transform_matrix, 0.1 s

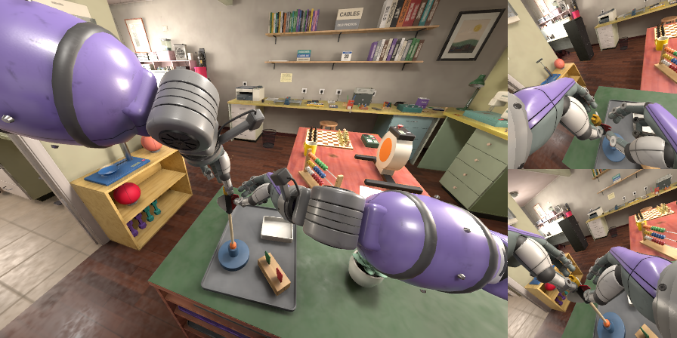R 487 79 1042, 13 83 -55, 99 -15 0, 21, tips 15 30 124, 24 66 125, 6 65 125, -10 40 66. L 490 116 1076, 12 -20 -97, -86 -52 0, 39, tips 15 -19 124, 24 -73 126, 6 -73 125, -10 -40 66. Base. Camera 183 11 1311, 84 11 -53, 13 -99 0
right matrix: 0.085 0.988 0.128 0.487 0.540 -0.153 0.828 0.079 0.838 -0.002 -0.546 1.042; gripper: 0.021; thumb: 0.015 0.030 0.124; index: 0.024 0.066 0.125; middle: 0.006 0.065 0.125; ring: -0.010 0.040 0.066
left matrix: 0.504 -0.855 0.120 0.490 -0.833 -0.518 -0.197 0.116 0.230 -0.001 -0.973 1.076; gripper: 0.039; thumb: 0.015 -0.019 0.124; index: 0.024 -0.073 0.126; middle: 0.006 -0.073 0.125; ring: -0.010 -0.040 0.066
base: 0.000 0.000 0.000

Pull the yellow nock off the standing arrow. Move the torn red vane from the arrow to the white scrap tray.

right matrix: 0.085 0.988 0.128 0.488 0.540 -0.154 0.828 0.087 0.837 -0.001 -0.546 1.036; gripper: 0.014; thumb: 0.015 0.034 0.124; index: 0.024 0.063 0.125; middle: 0.006 0.061 0.125
left matrix: 0.503 -0.856 0.121 0.488 -0.833 -0.517 -0.197 0.115 0.231 -0.002 -0.973 1.066; gripper: 0.030; thumb: 0.015 -0.023 0.124; index: 0.024 -0.067 0.126; middle: 0.006 -0.068 0.125; ring: -0.010 -0.039 0.066
